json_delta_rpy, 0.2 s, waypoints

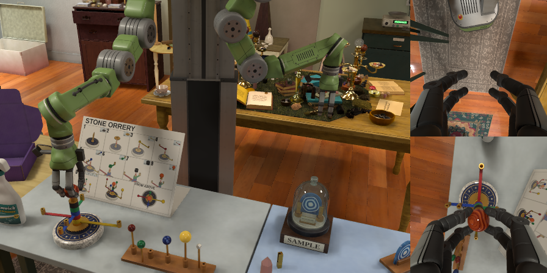R 577 -330 160, 0 0 -100, -100 1 0, 19, tips 19 -17 144, 18 18 144, -18 17 144, -18 -17 144. L 22 480 195, 0 0 -100, -98 18 0, 40, tips 18 28 147, 18 -28 147, -18 -28 147, -18 28 146. Base. Camera 1533 123 847, -88 -6 -46, -7 100 0

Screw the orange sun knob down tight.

{"right": {"position": {"x": -0.3, "y": -0.1, "z": -7.2}, "rotation": {"roll": 0.3, "pitch": -0.4, "yaw": -3.0}, "grip": 0.03, "thumb": {"thumb_x": -1.0, "thumb_y": 26.0, "thumb_z": -13.0}, "index": {"index_x": 0.0, "index_y": -37.0, "index_z": -21.0}, "middle": {"middle_x": 0.0, "middle_y": -37.0, "middle_z": -22.0}, "ring": {"ring_x": 0.0, "ring_y": 38.0, "ring_z": -23.0}}, "left": {"index": {"index_x": 0.0, "index_y": -0.5, "index_z": -0.6}, "middle": {"middle_x": 0.0, "middle_y": -0.5, "middle_z": -0.6}, "ring": {"ring_x": 0.0, "ring_y": 0.3, "ring_z": 0.1}}, "base": {"forward": 0.0, "left": -0.1, "turn_left": 0.0}}
